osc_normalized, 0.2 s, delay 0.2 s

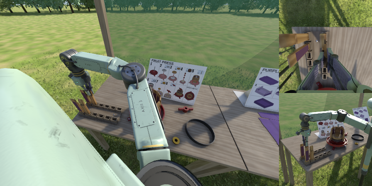R 368 614 907, 1 0 -100, 91 41 1, 7. Base. Camera 220 51 1352, 56 45 -69, 62 -78 0

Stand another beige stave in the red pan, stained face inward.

[0.034, -0.102, 0.159, 0.000, 0.000, 0.000, 1.00, 0.000, 0.000, 0.000]
